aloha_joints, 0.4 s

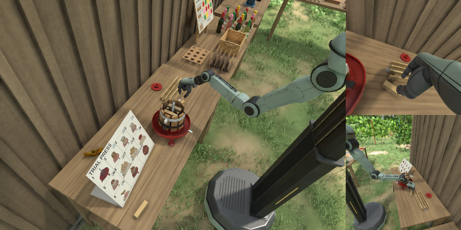R joints 32 24 72 11 -58 -1, 678 -302 119, 11 14 -98, 86 -51 2, 14, tips 20 33 149, 20 79 150, 8 52 90, -13 49 79. Torso joints 785. Base. Camera 532 804 1158, 12 -65 -75, -96 -27 8
[0.562, 0.411, 1.261, 0.187, -1.007, -0.012, 0.12, 0.020, 0.033, 0.149, 0.020, 0.079, 0.150, 0.008, 0.052, 0.090, -0.013, 0.049, 0.079, 0.785, 0.000, 0.000, 0.000]

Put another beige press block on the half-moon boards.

[0.553, 0.404, 1.156, 0.112, -0.870, 0.101, 0.12, 0.020, 0.034, 0.148, 0.021, 0.079, 0.150, 0.008, 0.052, 0.090, -0.013, 0.049, 0.079, 0.785, 0.000, 0.000, 0.000]
